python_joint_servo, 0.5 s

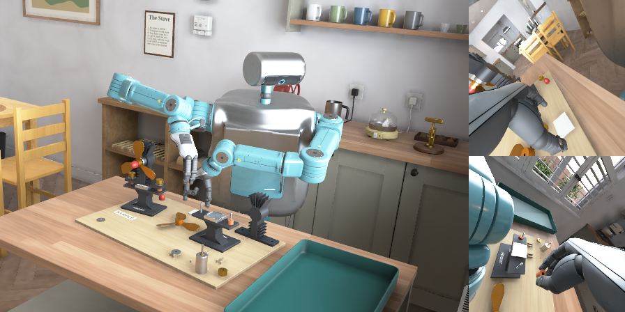R joints 143 58 -119 124 86 -55 42, 499 -200 192, 0 0 -100, 90 43 0, 8, tips 15 35 125, 22 60 126, 4 56 125. L joints 92 -7 -87 88 91 -59 -21, 344 -195 59, 1 0 -100, 39 92 0, 49, tips 16 -3 124, 15 -90 125, 6 -43 74. Torso joints 199. Base. Camera 1917 53 707, -95 -8 -29, -10 99 7
right.servo_j([2.504, 1.020, -2.071, 2.164, 1.508, -0.964, 0.741])
right.gripper.move(0.008)
right.move_thumb(0.015, 0.035, 0.125)
right.move_index(0.022, 0.060, 0.126)
right.move_middle(0.004, 0.056, 0.125)
left.servo_j([1.607, -0.122, -1.519, 1.541, 1.593, -1.025, -0.375])
left.gripper.move(0.049)
left.move_thumb(0.016, -0.003, 0.124)
left.move_index(0.015, -0.090, 0.125)
left.move_middle(0.006, -0.043, 0.074)
torso.move(0.199)
base.move(0.000, 0.000, 0.000)

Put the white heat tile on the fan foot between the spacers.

right.gripper.move(0.000)
right.move_thumb(0.018, 0.047, 0.121)
right.move_index(0.020, 0.049, 0.122)
right.move_middle(0.004, 0.055, 0.125)
left.servo_j([1.588, -0.122, -1.529, 1.531, 1.589, -1.019, -0.393])
left.gripper.move(0.030)
left.move_thumb(0.016, -0.013, 0.110)
left.move_index(0.016, -0.079, 0.108)
left.move_middle(0.006, -0.044, 0.074)
